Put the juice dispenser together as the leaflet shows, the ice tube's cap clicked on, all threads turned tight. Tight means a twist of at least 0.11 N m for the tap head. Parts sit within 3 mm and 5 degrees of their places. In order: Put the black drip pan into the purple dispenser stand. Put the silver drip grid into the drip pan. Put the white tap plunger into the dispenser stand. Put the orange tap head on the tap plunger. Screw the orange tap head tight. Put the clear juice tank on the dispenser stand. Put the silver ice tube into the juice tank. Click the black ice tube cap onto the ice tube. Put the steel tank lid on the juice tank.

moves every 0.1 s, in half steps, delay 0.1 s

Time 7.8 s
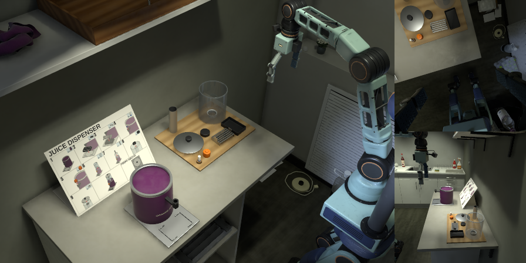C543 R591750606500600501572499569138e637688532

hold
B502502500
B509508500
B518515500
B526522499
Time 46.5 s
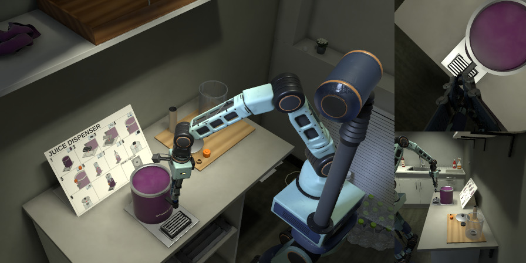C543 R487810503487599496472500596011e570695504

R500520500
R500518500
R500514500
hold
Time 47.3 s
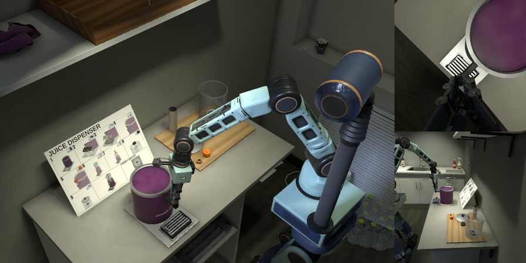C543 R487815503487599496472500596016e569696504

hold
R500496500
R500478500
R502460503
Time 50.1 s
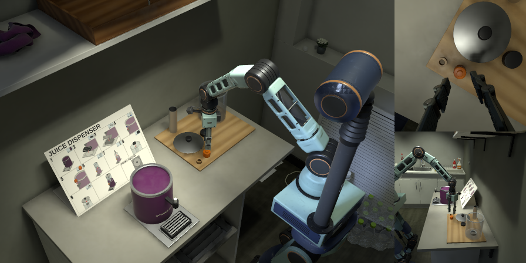C543 R519840602500600500493500600049e559713549

hold
R500500500
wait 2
R499516498
R499532498
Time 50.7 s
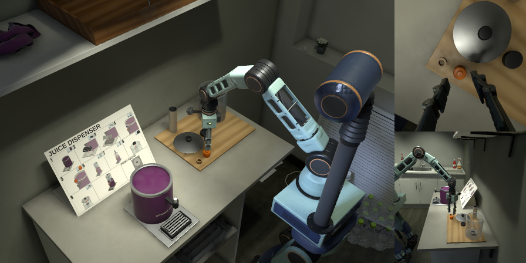C543 R519840602500600500493500600049e559713549

R501542497498500501500
R501544497
R502538499
R498528501
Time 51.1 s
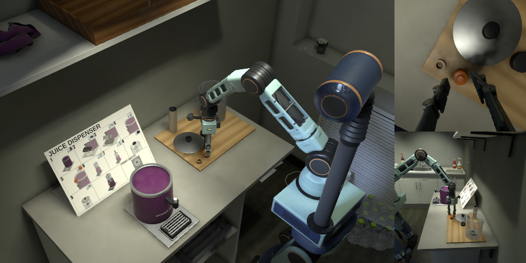C543 R519850602500600499493501600049e556718552

R500522500
R500516500
R500508500
hold
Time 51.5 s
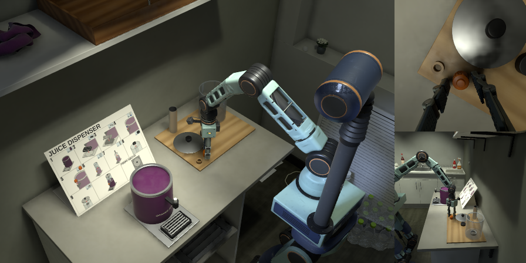C543 R519854601500600500492500600049e555720553

hold
R500500500500500500479
hold
hold
hold
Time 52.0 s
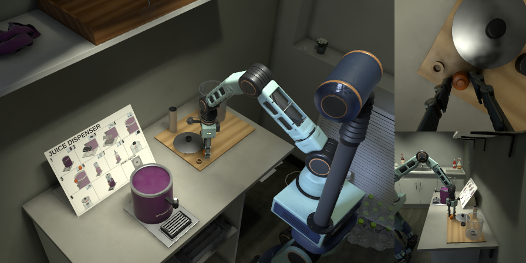C543 R519854601500600500492500600033e555720553

hold
hold
R500494500
R500482500
R500468500
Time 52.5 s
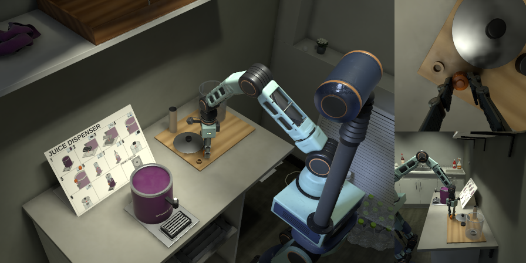C543 R519853601500600500492500600032e556719553

R500458500
R500460500e508478483
R500466500e506482484
R500478500
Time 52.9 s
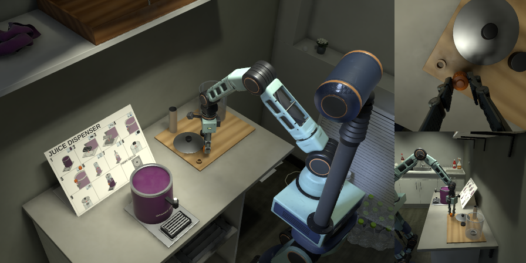C543 R519845602499600500492500600032e558714550

hold
R500498500
hold
hold
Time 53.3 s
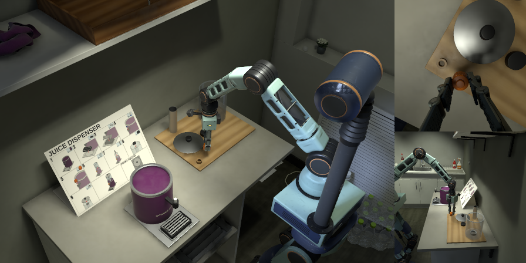C543 R519843602500600500493500600032e558714550

R495486486
R488470469500498500500
R482452449500494500500
R479444434500488500500
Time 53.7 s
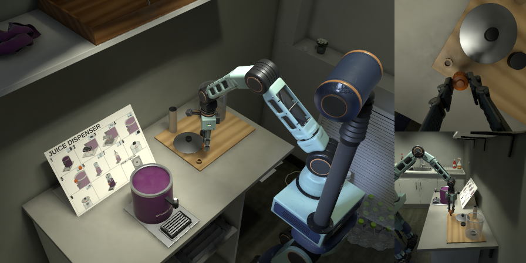C543 R517837595499600500491500600032e560709544

R476450427500476500500
R475460425499468498500
R476470429499464498500
R478474433500462500500
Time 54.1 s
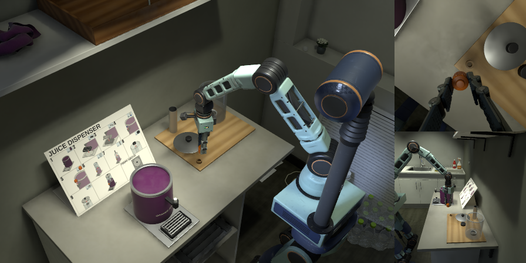C543 R512827580500600500469500595032e564702535

R479474434500462500500
R479474434500462500500
R478474433498462501500
R479474434497462499500
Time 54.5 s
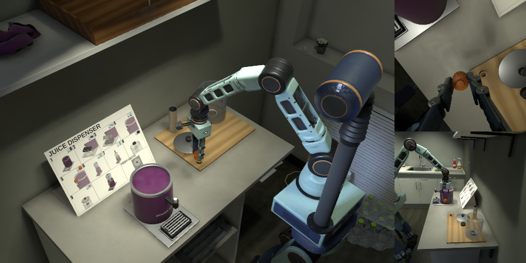C543 R507822565499600500443499582032e568698530

R477474435499462498500e508490473
R476476434500462500500
R479474434500464500500
R480474436500464500500
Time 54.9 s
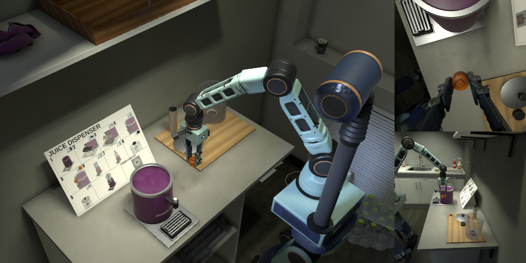C543 R502816551500600500422500563032e570696524

R477474435498462501500
R479476434500462500500
R479476434500464500500
R478474433500464500500
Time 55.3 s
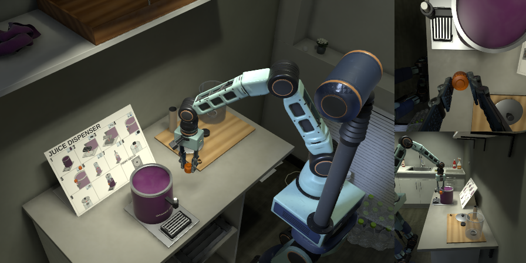C543 R498811537500600500408500539032e571695521

R477474435500462500500
R478476433497462499500
R476480427497464499500
R474484420500466500500
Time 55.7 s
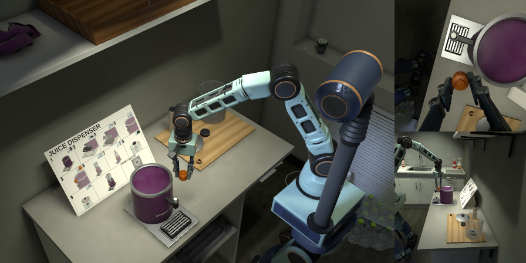C543 R493805521500600500401500511032e570695517

R474498416500476500500
R473512419500486500500e476516468
R479518437498494501500
R486514459
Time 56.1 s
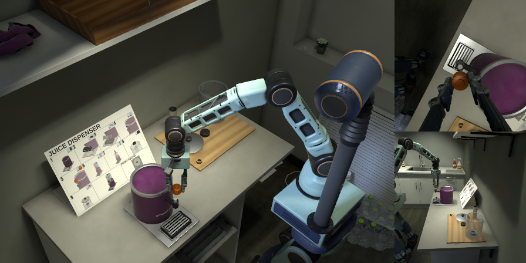C543 R488806506501600500400501499032e567697513

R495506482
hold
R500500500
hold
R500502500
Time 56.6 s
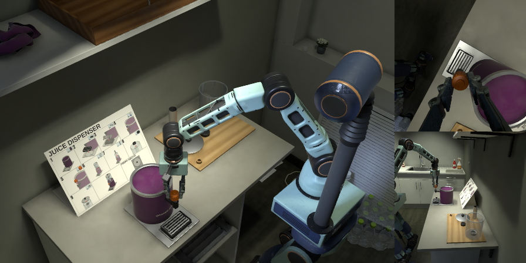C543 R486807502500600499400500498032e565699511

R501512502503500501500
R505520504504500499500
R504522502
R501518502
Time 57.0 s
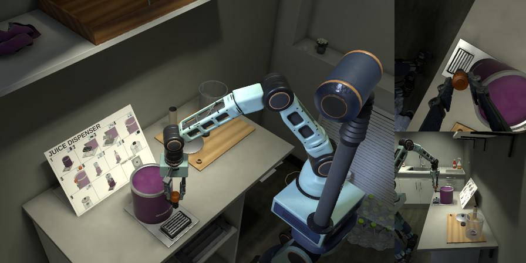C543 R487811503500600501400500498032e564699510

R498516501
R500512500
R500506500
hold
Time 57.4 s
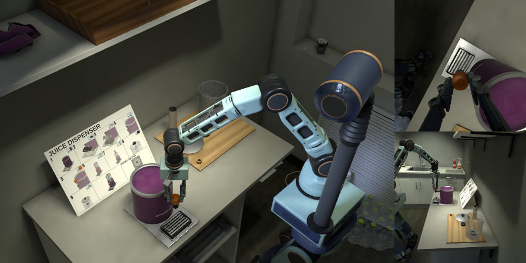C543 R487813503500600501400500498032e563700510

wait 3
R498500501
R497500502500506500500
R497500502501542502500
R497500502501582502500
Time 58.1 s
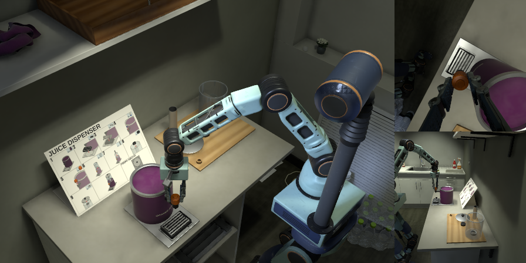C543 R487813503500600501400500504032e563700509

R497500502501602502500
R497500502501606502500
R498500501501606502500
R498500501501606502500e505502468
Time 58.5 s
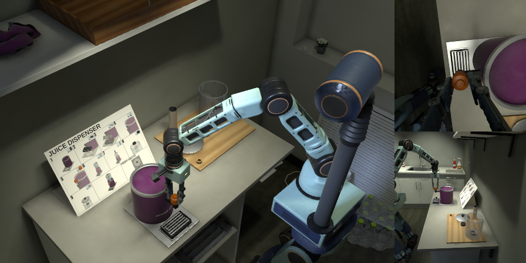C543 R487813503500600501429500570032e563700505

R498500501501606502500
R498500501501604502500
R498500501502604503500
R498500501502604503500
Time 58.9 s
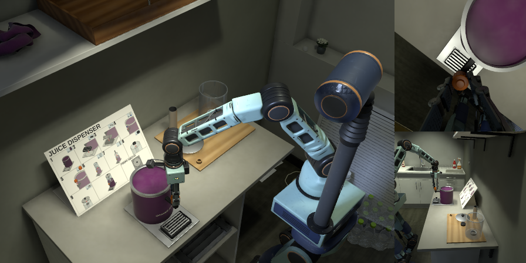C543 R487814503500600501500499600032e564701499

R498500501501604502500
R497500499501604502500e501508463
R497500499501604502500
R497500499501606502500
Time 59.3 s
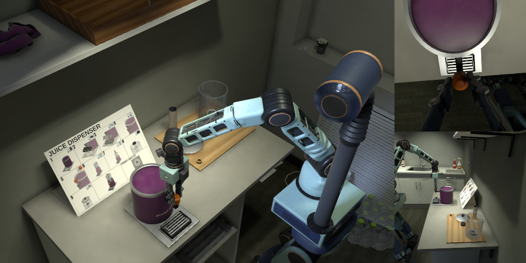C543 R487814503500600501563499578032e564702494

R497500499501602502500
R497500499501604502500
R497500499501604502500
R497500499501604502500e501516463
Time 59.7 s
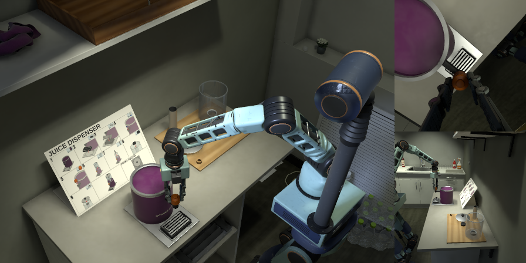C543 R487814503500600501600500510032e564704488

R494500499501602502500
R494500499501598502515
R494498499501562502500
hold
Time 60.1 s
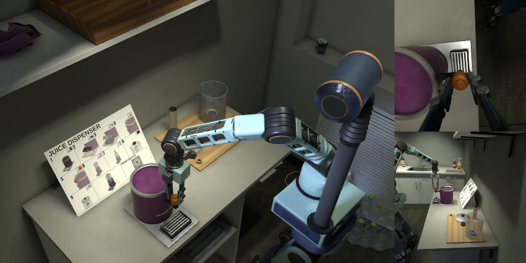C543 R487814503500600501578501438036e564707481

hold
R503502501500492500500
R502502499500454500500
R500500500500414500500
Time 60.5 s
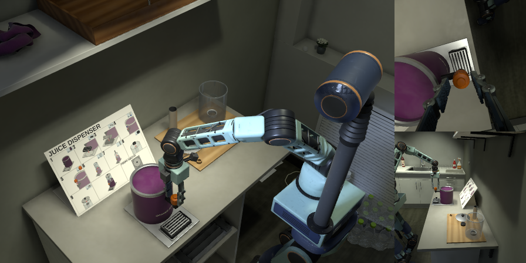C543 R487814503500600501577501436047e564707481

R499500503502394499500
R501500502502392499500e499488527
R499500498499392498500
R500500500499392498500
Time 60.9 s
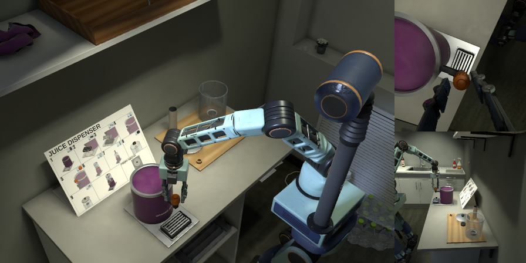C543 R487814503500600502600500508047e564704488

R500500500500390500500
R502498499500392500500
R502500499502392499500
R501500502501392497500e496496522
